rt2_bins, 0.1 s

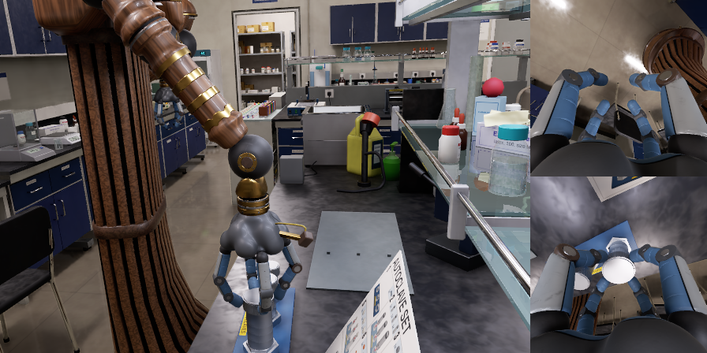R 316 -765 142, 0 1 -100, -99 -17 0, 61, tips 0 -41 178, 40 0 178, 0 40 178, -40 1 179. L -56 635 284, 0 0 -100, 90 -43 0, 60, tips 0 40 179, 39 0 178, 0 -39 178, -39 0 178. Base. Camera 307 -1538 606, 4 96 -27, 100 -6 -4

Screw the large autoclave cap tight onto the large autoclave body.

0 128 128 128 128 128 164 158 128 128 128 128 128 128 128 129 128 127 128 128 128 128 128 128 128 128 177 128 128 128 128 128 128 128 128 128 128 128 128 128 128 128
